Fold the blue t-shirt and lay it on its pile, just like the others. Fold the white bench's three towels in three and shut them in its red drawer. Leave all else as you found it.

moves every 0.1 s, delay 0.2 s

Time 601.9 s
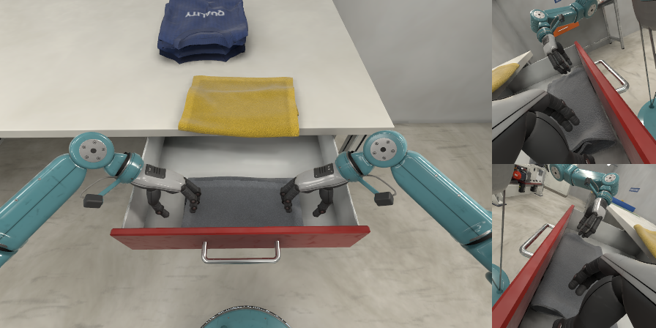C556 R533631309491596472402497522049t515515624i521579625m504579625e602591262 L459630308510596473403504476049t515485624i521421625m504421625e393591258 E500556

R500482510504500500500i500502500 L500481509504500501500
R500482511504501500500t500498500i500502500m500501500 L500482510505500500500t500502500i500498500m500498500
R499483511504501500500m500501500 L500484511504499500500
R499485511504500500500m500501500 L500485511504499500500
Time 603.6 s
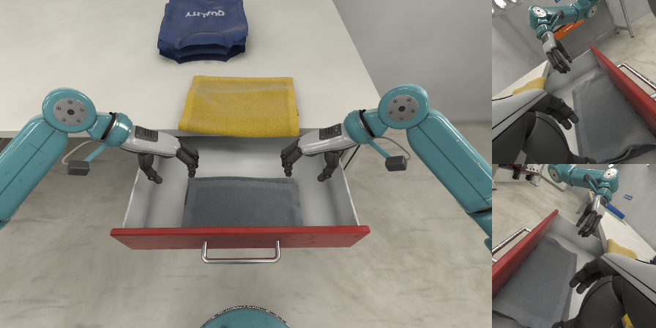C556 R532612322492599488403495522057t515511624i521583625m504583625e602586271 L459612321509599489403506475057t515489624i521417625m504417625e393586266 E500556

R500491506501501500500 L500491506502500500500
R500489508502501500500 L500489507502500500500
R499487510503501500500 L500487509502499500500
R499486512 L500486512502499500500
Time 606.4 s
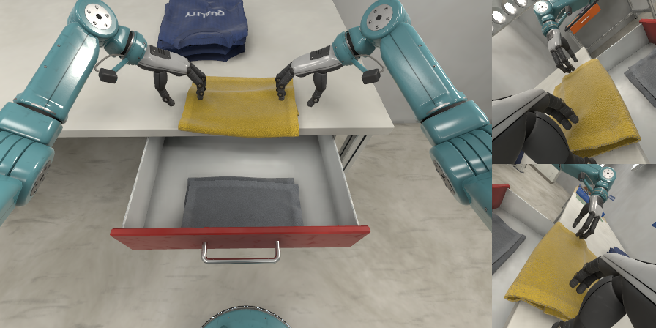C556 R531599368490599503404489526057t515511624i521583625m504583625e580567298 L461599369510599503405511471057t515489624i521417625m504417625e416567297 E500556

R500510500 L500509500
R500512500 L499512500
R500511500 L500512500
R500508500 L500508500
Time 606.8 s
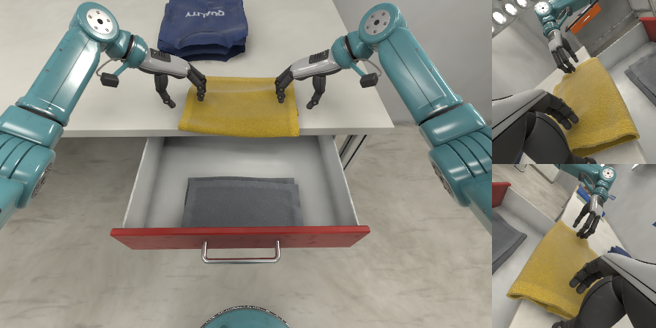C556 R531602368490599503404489526057t515511624i521583625m504583625e579569297 L461602369511599504405512472057t515489624i521417625m504417625e416569296 E500556

R500504500 L500504500
R500502500 L500503500
R500503500 L500504500
R500504500 L500504500
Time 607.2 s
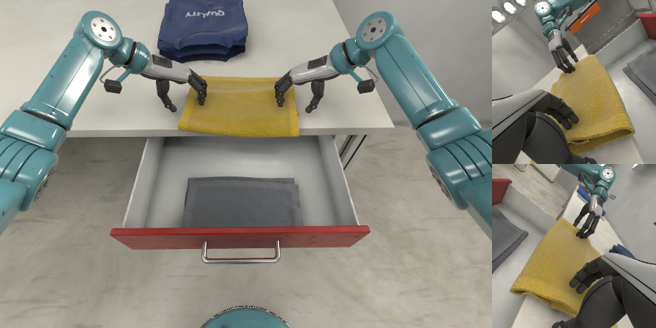C556 R531604368490599503404489526057t515511624i521583625m504583625e579570297 L461604369511599504405512472057t515489624i521417625m504417625e416570296 E500556

R500505500 L500504500
R500504500 L500503500
R500503500 L500503500
Li500499501
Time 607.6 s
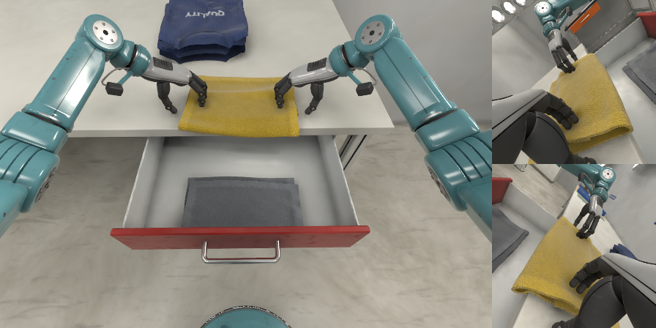C556 R531606368489599503404489526057t515511624i521583625m504583625e579570297 L461606369511599504405512471057t515489624i521417625m504417625e416570296 E500556

Rt501499500 Lm500500501
hold
Rm501500501 Lt500501500
Rt500501500i500498500m500498501 Lt500499500i500502500m500502500
Rt500505500i500497500m500499500 L501502500t500496500
R499502500500500500500t501510500i500494500m500497500 Lt500490499i500505499m500503499
Rt501515498i500491499m500495499 L502502500t501486499i500508499m500505499
R498502501500500501500i500491499 L502502501500500500500t501488499i500508499m500505499
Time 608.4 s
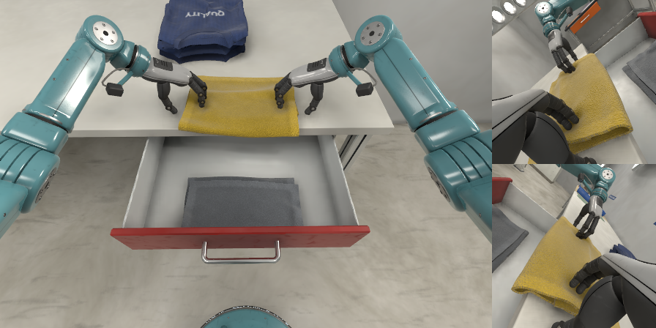C556 R531606369489599503404489526055t515512624i521582625m504582625e579570297 L461606369511599504405512472056t515488624i521418626m504418625e417570296 E500556

R498502501t500511498i500490499m500493499 L502501501500500499500t501489499i500509499m500506500
R498502501t499495502i500497501m500497501 L502501501t499504501i500503500m500503501
R498502501500500501500t499495502i500500501m500501501 L502502501500500499500t499503501m500500501
R498502501t500503500i500496500m500499500 L502502501500500499500t500496500i500505500m500502500
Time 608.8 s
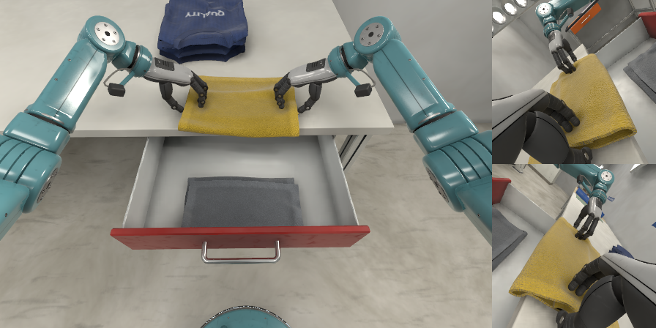C556 R529606369487599504404487526032t516528623i521574625m504576624e578570297 L462606370513599504405513471033t516473623i521426625m504424624e417571296 E500556

R498502500500500501500t501514497i500492498m500496499 L502502501500500499500t501487497i500508499m500503499
R497502501500500501500t501516496i500490498m500495499 L503501501500500498500t501485497i500509499m500504500
R498502501500500502500t501512497i500491498m500496500 Lt500489497i499509498m500504499
R498502501500500502500i500492499m500496500 L502502501501500498500t500493499m500504500
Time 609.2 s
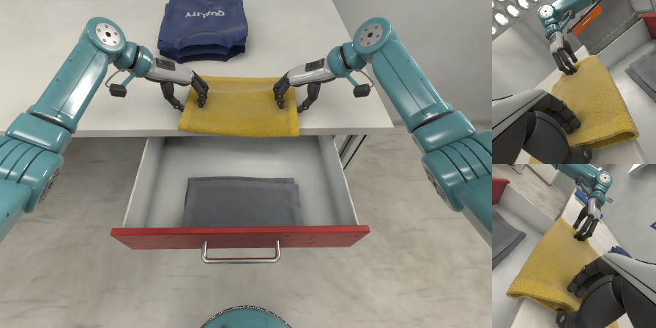C556 R529606369486599504405485526029t516528623i521571625m504574624e578571297 L463606370514599505405515472029t516471623i521429625m504427624e418571296 E500556

R498502500501500502500t500504499 L502502501501500498500t500495499i500507499m500504500
R498502500501500502500t500504499i500494499m500497500 L502501501501500498500i500506499
R499502501501500503500t500505499i500494499m500497500 L502501501501500497500t500496499i500506499m500503500
R499502501500500503500 L502502501501500497500t501495499i500506499m500503500
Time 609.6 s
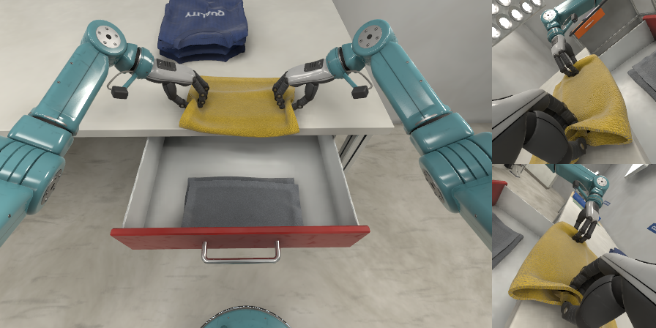C556 R527606369483598505405482526013t516538621i521564624m504568624e578571296 L464606370518598506406518472013t516461621i521435624m504432624e418572296 E500556

R498502501501500504500t501505499i499494499m500498500 L501502501501500496500
R498502501501500505500t501506499m500498500 L501502501501500495500t501495499i500505499m500502500
R498503500501500505500m500498500 L502502501501500495500t501494499i499506499m500502500
R498503500502500506500t501507498i500494498m500497500 L502502501502500494500m500502500
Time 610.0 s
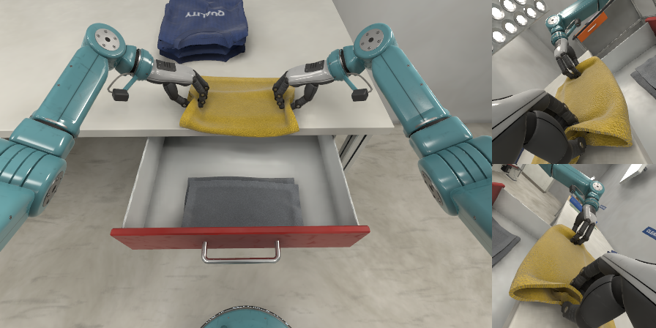C556 R526606370478597506406477526009t516539621i521562624m504566623e578573296 L465606371522597507407523472008t516460621i521438624m504435624e418573295 E500556

R498503501502500508500 L502502500502500492500t501493498i499507498m500502500
R499503501502500508500i500493498 L502503500502500492500t501493498i500508498m500503500
R499503500501500506500 L502502501502500494500t501493498
R499502500
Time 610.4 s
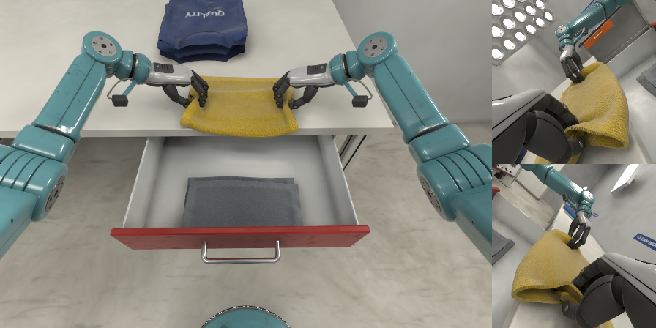C556 R525606370467594509409466525007t516540622i521561624m504564624e578576294 L466606371533594510410534473006t515459622i521438625m504437624e418576293 E500556

Rt500507498m500498500 Lt501492497i499509497m500503499
hold
Ri500493498
Rm500497499
